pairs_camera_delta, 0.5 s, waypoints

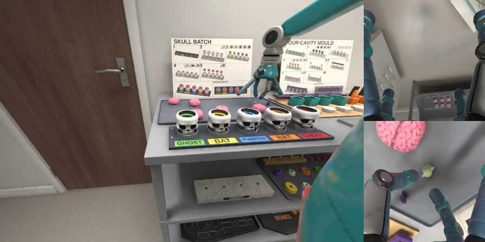R 343 -114 541, 0 88 48, -1 -48 88, 22, tips 0 -17 123, 93 0 112, 0 18 123, -95 0 110. L -489 0 -109, 0 88 48, 75 -32 58, 126, tips 0 73 123, 73 0 123, 0 -73 123, -73 0 123. Base. Head -41 29. Camera 214, 0 -88 -48

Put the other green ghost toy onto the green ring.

R: position x=-2 y=+24 z=+17 rotation rx=-0.2 ry=+3.9 rz=+2.1 grip=-1 thumb thumb_x=+0 thumb_y=+2 thumb_z=+0 index index_x=+3 index_y=+0 index_z=-3 middle middle_x=+0 middle_y=-2 middle_z=+0 ring ring_x=-1 ring_y=+0 ring_z=-1 | base forward=+0 left=+0 turn_left=+0.0
